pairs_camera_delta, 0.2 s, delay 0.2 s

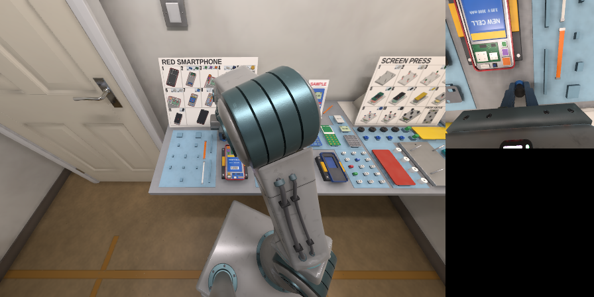R 6 -52 683, 0 58 82, -100 0 0, 19. Base. Head 26 55. Camera 553, 0 -57 -82

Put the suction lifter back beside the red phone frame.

position x=+0 y=+6 z=+7 rotation rx=+0.1 ry=+0.0 rz=+0.0 grip=+17 | base forward=+0 left=+0 turn_left=+0.0
